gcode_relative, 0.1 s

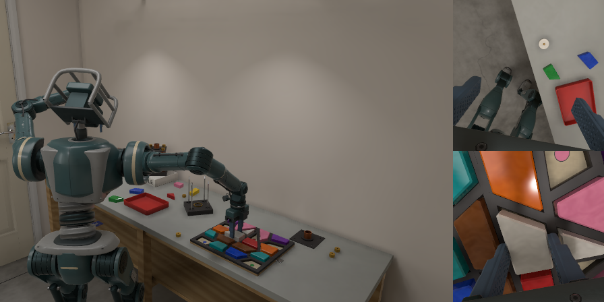R 62 -627 33, 0 1 -100, 77 -63 -1, 46. L 477 149 374, 0 0 -100, 35 -94 0, 110. Base. Camera -1274 -541 764, 97 -2 -26, -1 -100 4

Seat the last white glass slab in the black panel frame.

T1 G91 G1 X-0.1 Y-0.4 Z-2.6 A0.0 B0.0 C0.0 S36.7
